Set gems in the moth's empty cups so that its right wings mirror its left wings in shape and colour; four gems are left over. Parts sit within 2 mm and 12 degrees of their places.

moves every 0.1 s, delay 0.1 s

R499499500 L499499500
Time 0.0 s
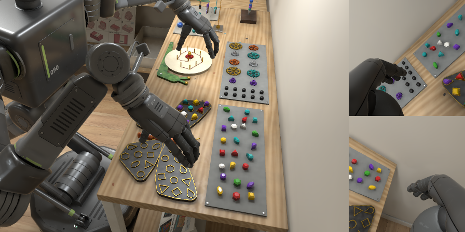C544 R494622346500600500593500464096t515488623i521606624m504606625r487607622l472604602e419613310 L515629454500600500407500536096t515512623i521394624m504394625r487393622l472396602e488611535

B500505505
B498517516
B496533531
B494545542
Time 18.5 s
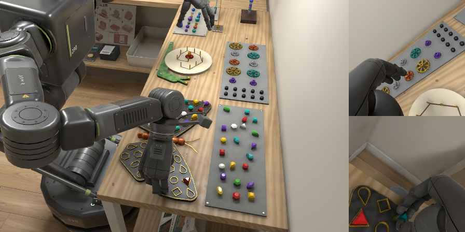C544 R490667351500600500479500402007t515534625i525557625m506557625r490542559l478540554e433600334 L516629498500600500402500520096t515512623i521394624m504394625r487393622l472396602e475611575

Rt500495500i500507500m500508501r500500502l500500502
Ri499505500m500509501l500500503
Rt500498500l500500503
Rm500501500r500500502
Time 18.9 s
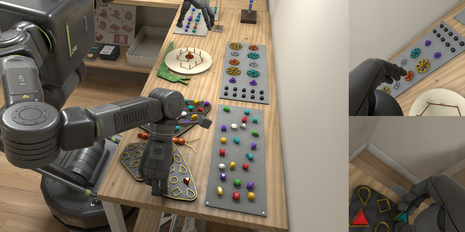C544 R490667351500600500479500402019t515530625i524563626m506566626r490541561l478540556e433600334 L516629498500600500402500520096t515512623i521394624m504394625r487393622l472396602e475611575

Rm500498500r500500502l500500502
hold
Rm500498500r500500502
Rr500500502l501500501
hold
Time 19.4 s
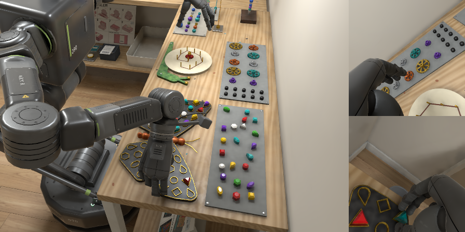C544 R490667351500600500479500402018t515530625i524563626m506563626r490541564l479540559e433600334 L515629498500600500402500520096t515512623i521394624m504394625r487393622l472396602e475611575

R500497500r500499501l501499501
R500488501500498500500r500499501
R502480503500495499500
R512480513500492499500
R525487523500489500500r500500501
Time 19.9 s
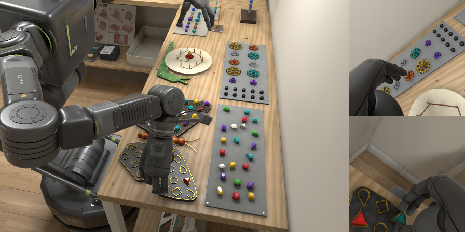C544 R492662352500600500484500401018t515530625i524563626m506563626r490540565l479539559e432598334 L515629498500600500402500520096t515512623i521394624m504394625r487393622l472396602e475611575

R537493534500487500500
R542496539500486500500
R544497541500485500500
R544498541500485500500e538495532
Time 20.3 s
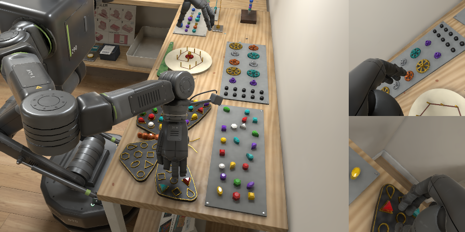C544 R505661364500600500499500400018t515530625i524563626m506563626r490540566l479539559e447597343 L516629498500600500402500520096t515512623i521394624m504394625r487393622l472396602e475611575

R544498541500485499500
R544498541500486499500
R544500541500486500500
R544500541500486500500
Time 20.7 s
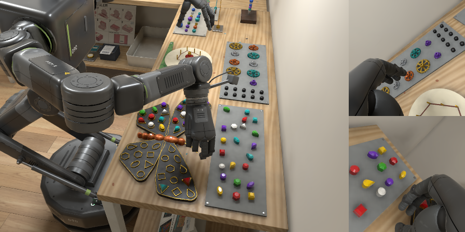C544 R524660382499600500521500402018t515530625i524563626m506563626r490540566l479539559e460596357 L516629498500600500402500520096t515512623i521394624m504394625r487393622l472396602e475611575

R544500541500485499500
R544500540500485499500
R544502540501485499500
R543502539501486499500
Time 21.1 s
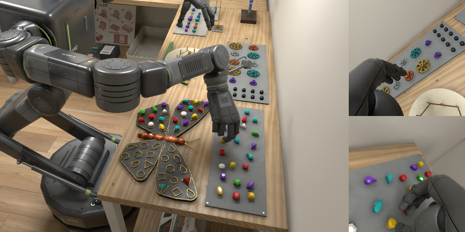C544 R541661397499600500539500408018t515530625i524563626m506563626r490540566l479539559e470597373 L516629499500600500402500520096t515512623i521394624m504394625r487393622l472396602e475611575

R536503532500487499500
R526503524500488499500
R514502512
hold
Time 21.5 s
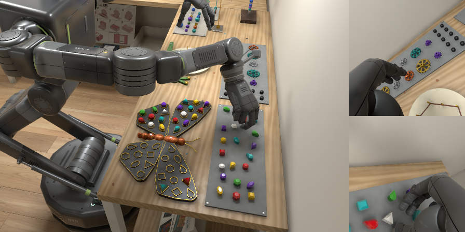C544 R552662408499600500552500415018t515530625i524563626m506563626r490540566l479539559e475600385 L516629499500600500402500520096t515512623i521394624m504394625r487393622l472396602e475611575

hold
hold
hold
R499511499500499500500
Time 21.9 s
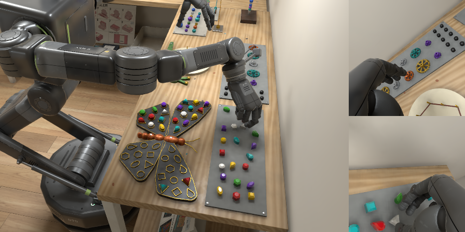C544 R553662408500600500553500415018t515530625i524563626m506563626r490540566l479539559e475600385 L516629498500600500402500520096t515512623i521394624m504394625r487393622l472396602e475611575

R500520499
R499519499
hold
R499500500500500499500
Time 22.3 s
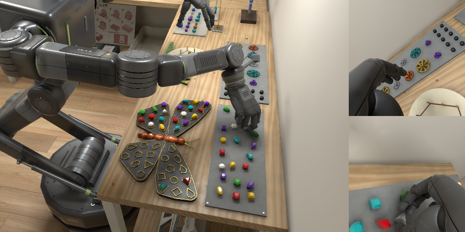C544 R553668408499600500554500416018t515530625i524563626m506563626r490540566l479539559e475603385 L516629499500600500402500520096t515512623i521394624m504394625r487393622l472396602e475611575

hold
hold
Rt500507500i500495500m500494500
hold
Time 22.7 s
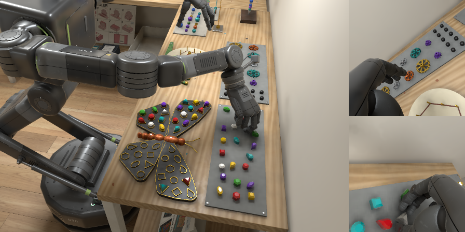C544 R553669408500600500554500416016t515531625i524562626m506562626r490540566l479539559e475603385 L516629499500600500402500520096t515512623i521394624m504394625r487393622l472396602e475611575

Rt500507500i500494500m500494500
Rt500507500i500494500m500494500
Rt500502499i500494499m500499499
Rt500501499i500493499
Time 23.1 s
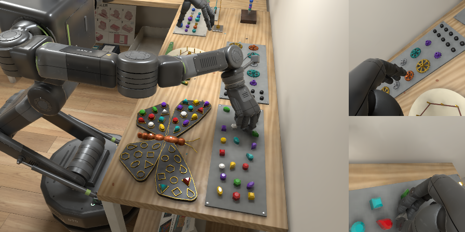C544 R553668408500600500554500416005t515536626i524556626m507557626r490540566l479539559e475603385 L516629499500600500402500520096t515512623i521394624m504394625r487393622l472396602e475611575

Rt501508498i499498499m500496498
Rt501511497r500500497l500500498
R498493499500499500500
R498482499500497500500t501509498i499498499m499495498r500500497l500500497
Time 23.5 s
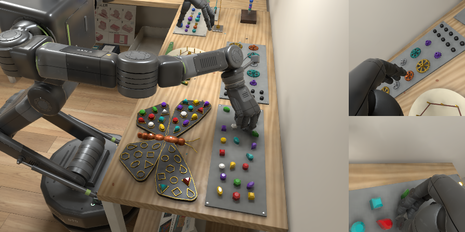C544 R553668408500600500554500416004t515538625i524556626m507557626r490540564l479539558e475603385 L516629499500600500402500520096t515512623i521394624m504394625r487393622l472396602e475611575

R490477494500493500500t500507498i499496499m499495498r500500497
R477481488500489500500l500501498
R462490480500486500500
R453494475500484500500
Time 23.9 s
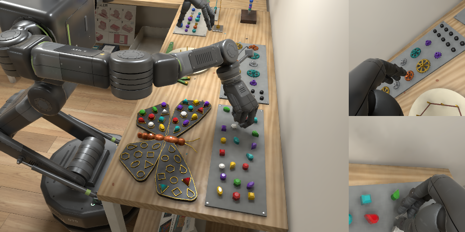C544 R544661403500600499566499425003t515538625i524556626m506557626r490540561l478540555e470597373 L516629499500600500402500520096t515512623i521394624m504394625r487393622l472396602e475611575

R448495474501483500500t500508498m500495498r500501499
R447496474501483501500t500509498l501500499
R446497474500483501500r500501498
R446498474500484501500t500509497
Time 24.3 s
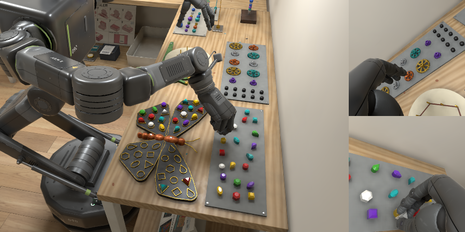C544 R524660393500600500581499442003t515538626i524556626m506557626r490541560l479540554e455594351 L515629498500600500402500520096t515512623i521394624m504394625r487393622l472396602e475611575

R447498474500484500500l500500499
R447498474500483500500
R447499473500483501500
R447499474500483501500
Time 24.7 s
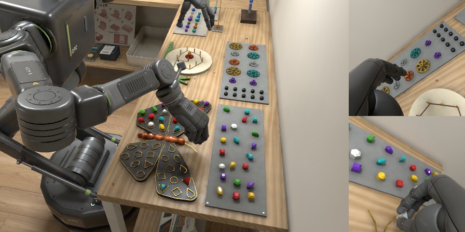C544 R504660383500600500592499461003t515538625i524556626m506557626r490541559l479540554e434594335 L515629498500600500402500520096t515512623i521394624m504394625r487393622l472396602e475611575

R447500474500484501500
R447500474500484500500
R451501475500484500500
R456503478500484500500
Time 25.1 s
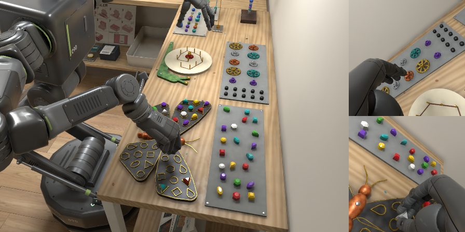C544 R487660374501600500598499479003t515538625i524556626m506557626r490541559l479540554e405599326 L515629498500600500402500520096t515512623i521394624m504394625r487393622l472396602e475611575

R468508484500486501500
R482514492500488501500
R494515498500492501500
R499509500
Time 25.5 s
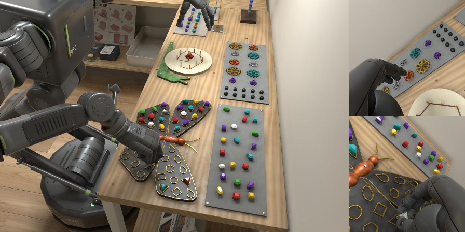C544 R478665370500600500600500495003t515538625i524556626m506557626r490541559l479540554e391603325 L515629498500600500402500520096t515512623i521394624m504394625r487393622l472396602e475611575

hold
hold
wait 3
Rt499508498i499495498
R500499501
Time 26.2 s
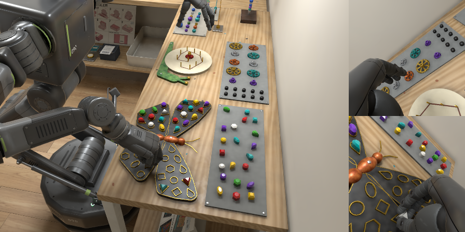C544 R478666370500600500600500495003t515538625i524556626m506557626r490541559l479540554e391603325 L515629498500600500402500520096t515512623i521394624m504394625r487393622l472396602e475611575

hold
hold
Rt500509497i500497499
hold
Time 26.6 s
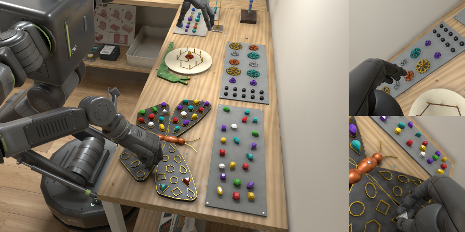C544 R478666370500600500600500495003t514538625i524555625m506557626r490541559l479540554e391603325 L515629498500600500402500520096t515512623i521394624m504394625r487393622l472396602e475611575

hold
R499501501
R499503501
R499505501
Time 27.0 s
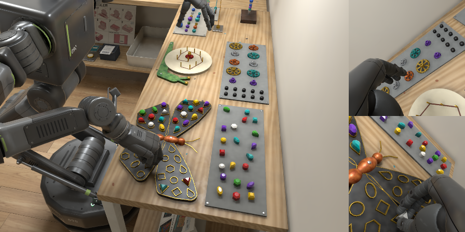C544 R478666370500600500600500495003t514538625i524555625m506557626r490541559l479540554e391603325 L515629498500600500402500520096t515512623i521394624m504394625r487393622l472396602e475611575

R499504500
hold
hold
Rt500507498i499498499m500497499
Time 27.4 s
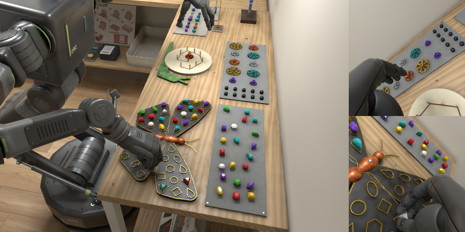C544 R478667370500600500600500495003t514538625i524555625m506557626r490541559l479540554e391603325 L515629498500600500402500520096t515512623i521394624m504394625r487393622l472396602e475611575

Rt500502500i500499500m500499500
Rt500499500i500501500m500501500
Rt500499500i500502500m500502500
Rt500499499i500503500m500503500
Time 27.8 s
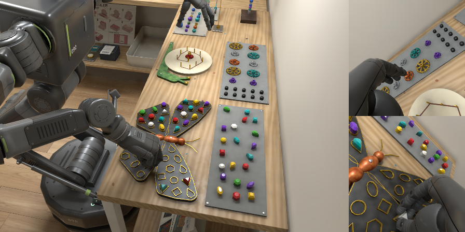C544 R478667370500600500600500495005t514536626i524556625m506557625r490541559l479540554e391603325 L515629498500600500402500520096t515512623i521394624m504394625r487393622l472396602e475611575

Rt500498499i500503500m500504500
Rt500494499i500506500m500507501r500500501l500500501
Rt500493500i500507500m500510501r500499503l500500502
Rt500495500m500511501r500499505
